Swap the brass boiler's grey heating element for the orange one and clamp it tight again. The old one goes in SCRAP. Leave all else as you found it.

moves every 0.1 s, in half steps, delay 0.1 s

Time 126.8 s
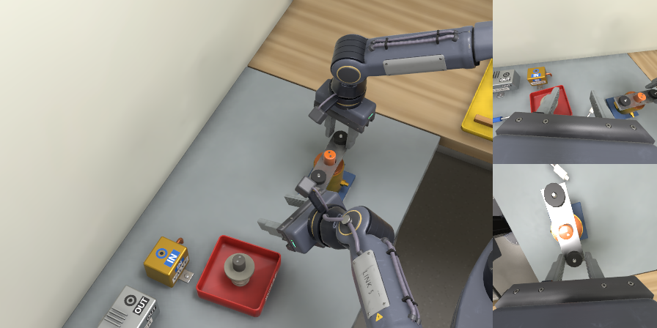C554 R535799479500600500415500553039e608714462 L500779424443560556570500571060e542726316

R502498500502382500500
R500498498502384500500
R500500498502380498500
R502500500502382498500
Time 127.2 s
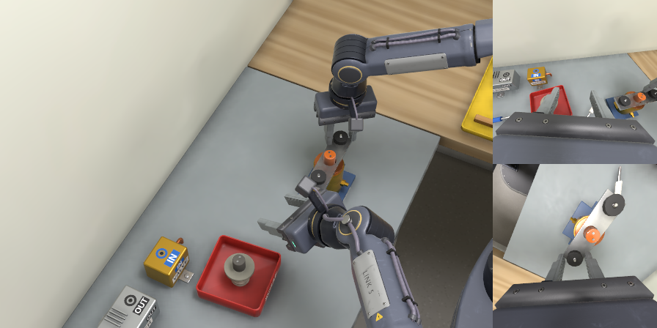C554 R535799479500600500404500472039e609716465 L500779424443560556570500571060e542726316

R502498498502380500500
R502498498502382500500
R502498498502382498500
R502498498502382498500
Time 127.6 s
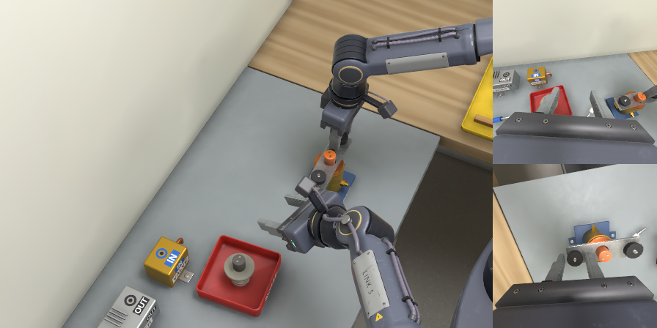C554 R535799479500600500466500406039e610717468 L500779424443560556570500571060e542726316

R500498498502382500500e502510518
R502500498502382500500
R502500498502384498500
R502498498502384498500
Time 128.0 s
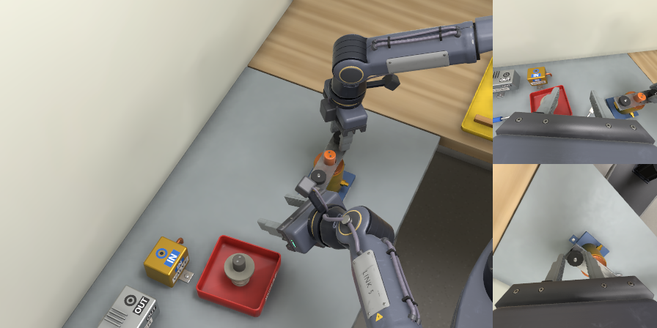C554 R535799479500600500547500412039e610719471 L500779424443560556570500571060e542726316

R500498498502384500500
R502498498502384500500
R502498498502380500500
R502498498502382498500e502516522
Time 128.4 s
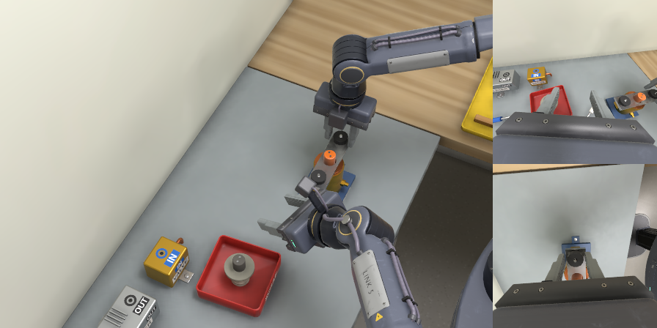C554 R535799479500600500597500477039e611720474 L500779424443560556570500571060e542726316

R500500500502384500500
R502500500502384500500
R502498498502384500500
R502498496502384498500
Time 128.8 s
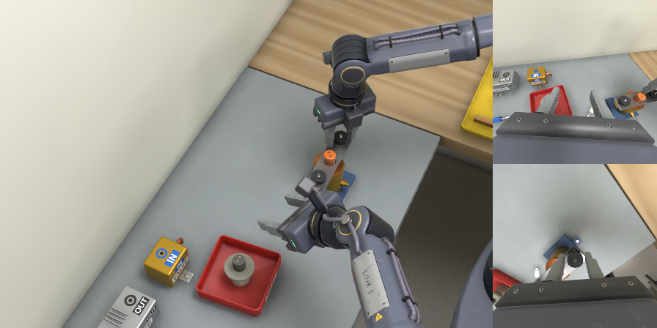C554 R535799479500600500583500556039e612723478 L500779424443560556570500571060e542726316

R500498498502382498500
R500498498502390500500
R500498498500428500500
R502498498500472500500
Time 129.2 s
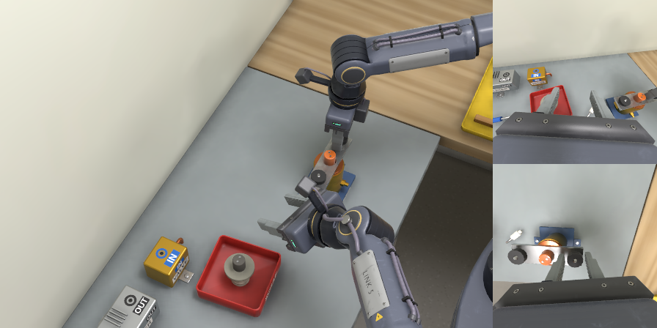C554 R535799479500600500519500598039e612725481 L500779424443560556570500571060e542726316

hold
R502498498500500500461
hold
hold
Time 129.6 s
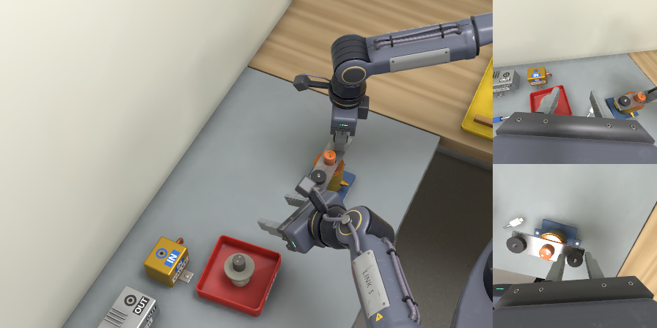C554 R535799479500600500513500599039e612725481 L500779424443560556570500571060e542726316

hold
hold
hold
R502498498500508500500
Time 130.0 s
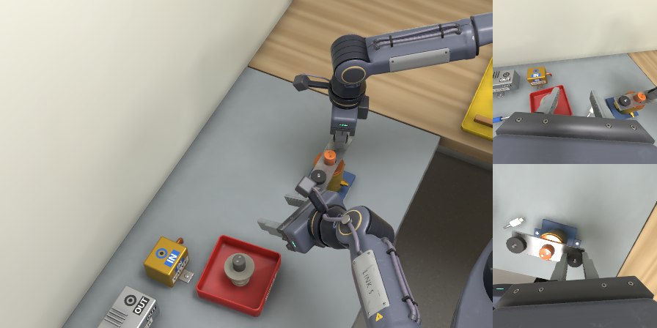C554 R535799479500600500513500599027e612725481 L500779424443560556570500571060e542726316

R502498498500546500500
R502498498500590502500
R502498498498614502500
R502498498498618502500
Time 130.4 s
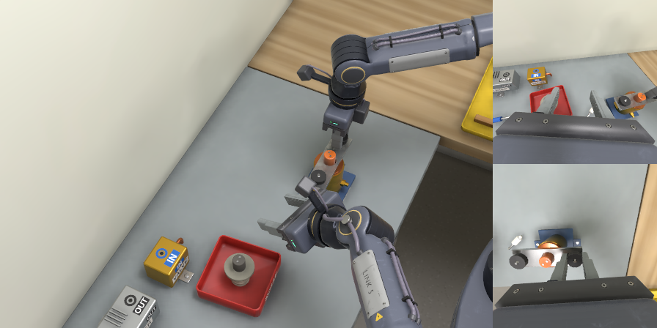C554 R535799479500600500561499579027e612723478 L500779424443560556570500571060e542726316

R502498498498616502500e497492490
R500498498498616502500
R500498498498616504500
R500498498498618504500
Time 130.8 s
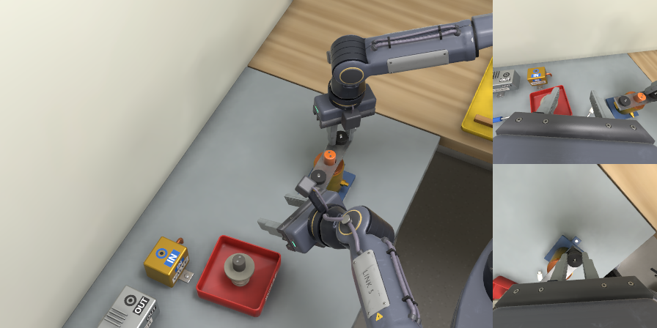C554 R535799479501600501600499508027e611721475 L500779424443560556570500571060e542726316

R500498498498616504500
R500498498498618504500
R500498498498616504500
R500498498498618504500
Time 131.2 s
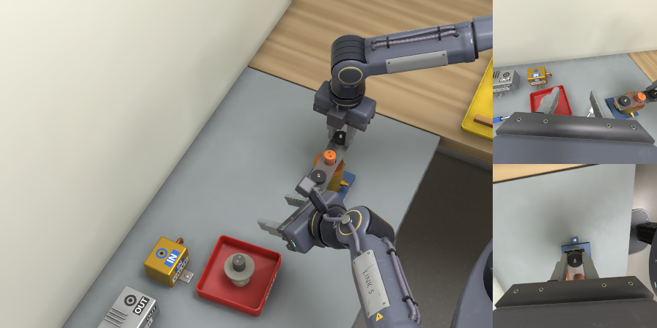C554 R535799479502600500573499431027e610719472 L500779424443560556570500571060e542726316

R498498498500618504500
R498498498500620504500
R498498500500616504500
R498498500500618504500
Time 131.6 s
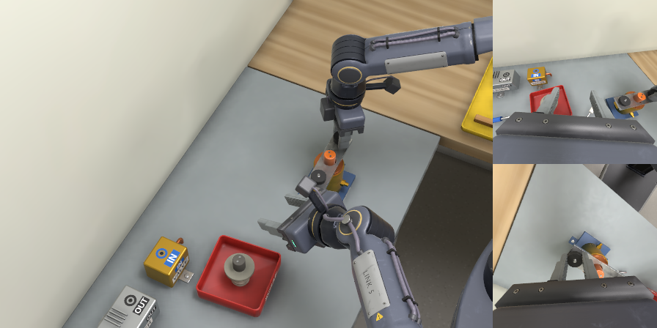C554 R535799479502600500498500400027e609717469 L500779424443560556570500571060e542726316

R498498500500618504500e501496492
R498498500500620504500
R498498500500618504500
R498498502500618504500
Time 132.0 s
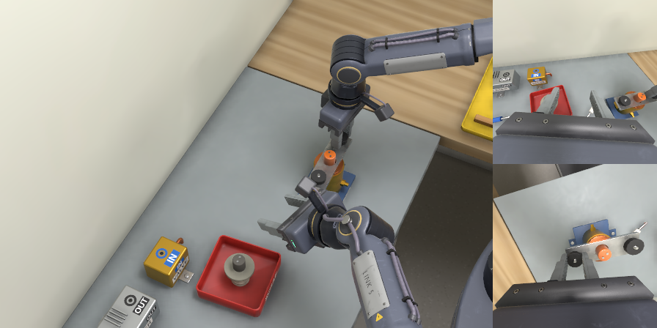C554 R535799479502600500424501435027e608717466 L500779424443560556570500571060e542726316

R500498502500616504500
R500498502500620504500
R500498502500618504500
R500498502500616504500
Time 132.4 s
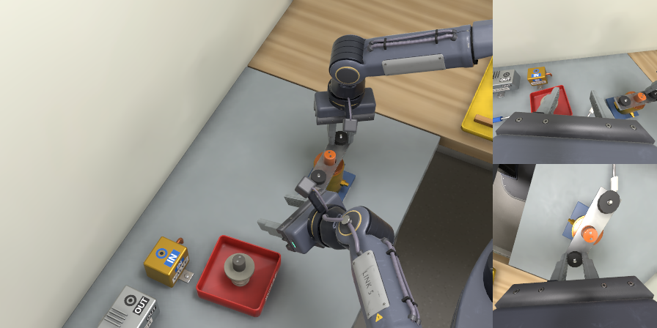C554 R535799479502600499401502512027e607715464 L500779424443560556570500571060e542726316

R500498502500618504500
R500498502500618504500
R502498502500618504500
R502498502500616504500e501496494
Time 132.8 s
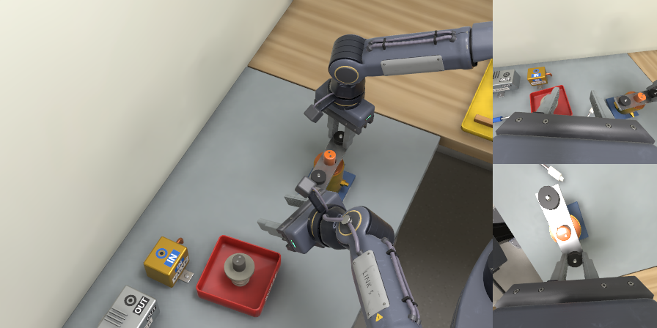C554 R535799479501600499435501576027e607714462 L500779424443560556570500571060e542726316

R502498502500618502500
R502498500500612502500
R502498500500586502500e487490465
R502500500500554500500e476486441
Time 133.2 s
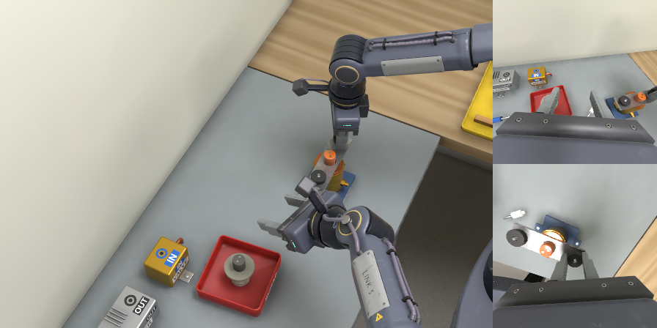C554 R535799479500600500508500600027e606714460 L500779424443560556570500571060e542726316

R504500500500538500500e467486430
R504500500500538500500e459490422
R504500500500542500500e450496413
R504500500500544500500e443506410
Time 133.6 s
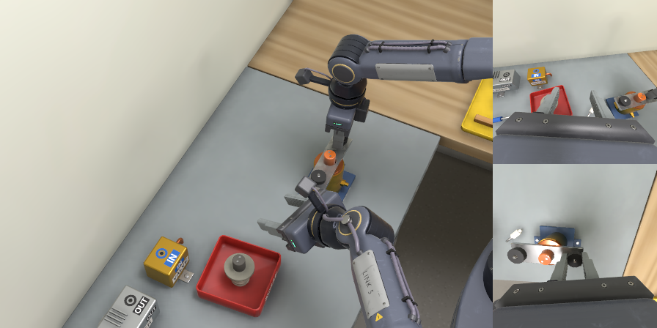C554 R535799479500600500535500594027e600711446 L500779424443560556570500571060e542726316

R504498502500532500500e456508435
hold
hold
hold
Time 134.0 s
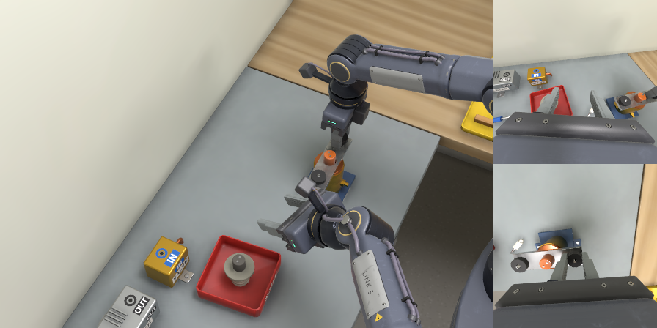C554 R535799479500600500550501587027e593711434 L500779424443560556570500571060e542726316

R504498500500504500519
hold
hold
hold
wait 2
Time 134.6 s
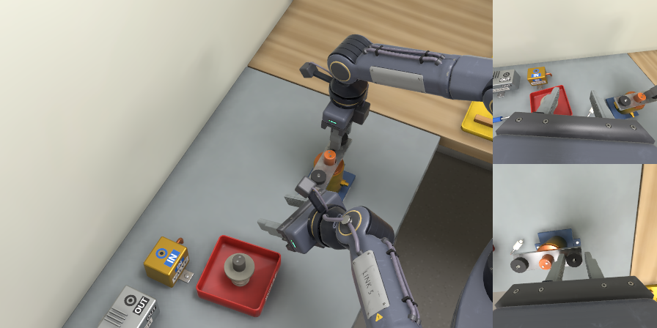C554 R535799479500600500550501586045e593711434 L500779424443560556570500571060e542726316

hold
hold
R502492500
R502474500502494500500e497500488
R502456502502488502514e500498478
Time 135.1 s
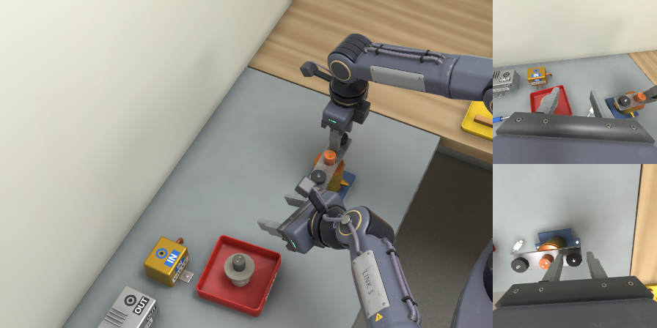C554 R535797479500600500550500587046e593711433 L500779424443560556570500571060e542726316

R503444508503484506500e509496475
R508448519507484513500e522492480
R513464531512486523500e541484492
R514480540513488529500
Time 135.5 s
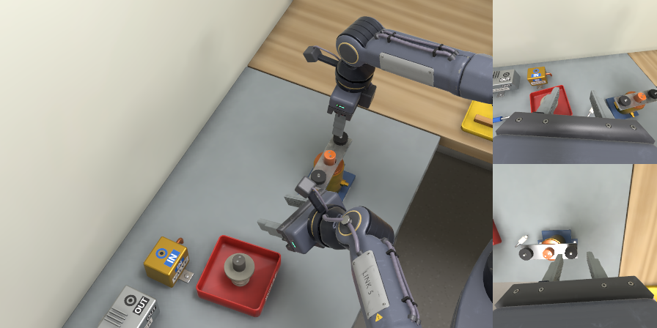C554 R536788482493600503541500591048e596710429 L500779424443560556570500571060e542726316

R516488544515488534500
R516488546515488536500
R516486546513488535500
R516486546513490535500
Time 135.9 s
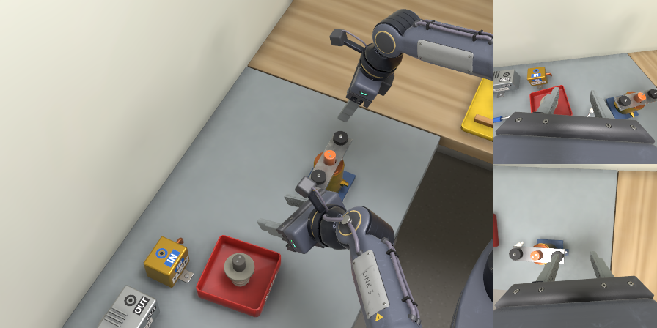C554 R539785492465593512532500595060e615706436 L500779424443560556570500571060e542726316

R516486544513490535500
R516486542511490535500e572506541
R516488542508488537500e550506523
R516486542508490537500e531504511
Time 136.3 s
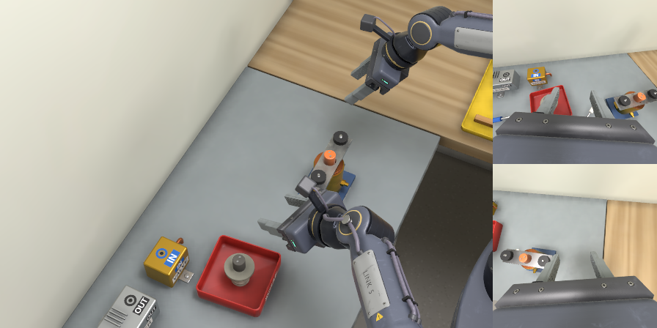C554 R542782501441580514524500597060e630706445 L500779424443560556570500571060e542726316

R518486540509490533500
R519488536507492529500
R515490528506494523500
R508492517505496515500
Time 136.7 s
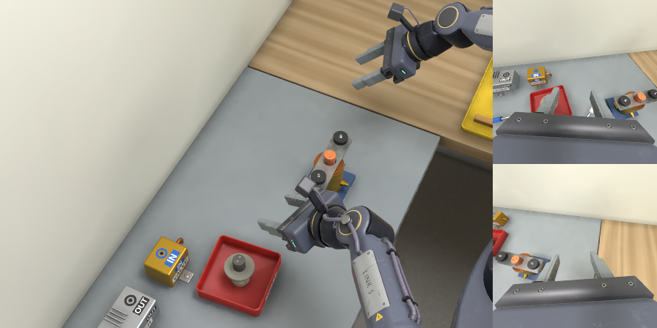C554 R544780508426566514519500598060e633707446 L500779424443560556570500571060e542726316

hold
hold
R502498498
hold
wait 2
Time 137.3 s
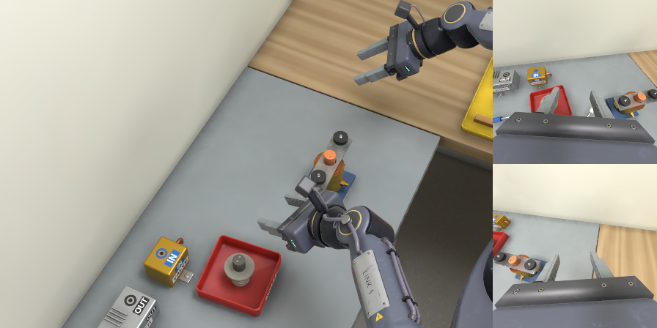C554 R545780510423562514517500598060e633707447 L500779424443560556570500571060e542726316

hold
hold
hold
R502498498500500502500
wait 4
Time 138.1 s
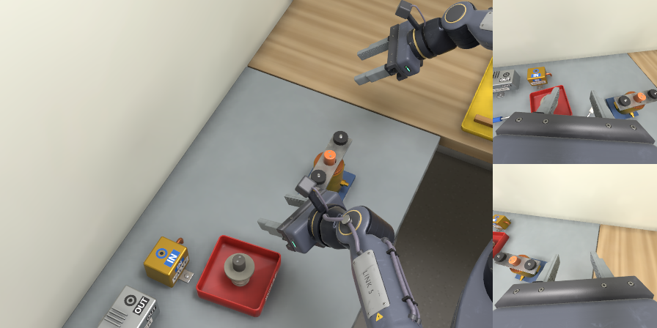C554 R545780510423562514517500598060e633707447 L500779424443560556570500571060e542726316

hold
hold
hold
hold
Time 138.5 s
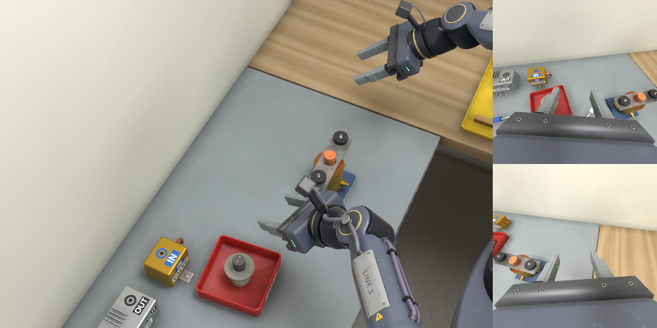C554 R545780510423562514517500598060e633707447 L500779424443560556570500571060e542726316

done
